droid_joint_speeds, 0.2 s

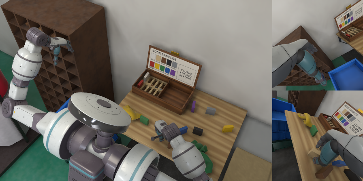R joints 43 49 -39 141 41 -77 22, 475 -97 63, 1 0 -100, 74 67 0, 42, tips 21 28 153, 30 90 155, 6 89 155. L joints 22 66 47 116 76 -104 9, 481 609 391, 0 0 -100, -100 0 0, 119, tips 21 14 152, 30 -130 154, 6 -130 154. Torso joints 485. Base. Camera -326 -427 1524, 54 34 -77, 52 -85 -1

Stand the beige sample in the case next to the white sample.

[0.00, 0.00, 0.00, 0.00, 0.00, 0.00, 0.00, 0.73, 0.000, 0.007, 0.000, 0.000, -0.010, 0.000, 0.000, -0.010, 0.000, 0.00, 0.00, 0.00, 0.00, 0.00, 0.00, 0.00, 0.00, 0.000, 0.000, 0.000, 0.000, 0.000, 0.000, 0.000, 0.000, 0.000, 0.000, 0.000, 0.000, 0.00]
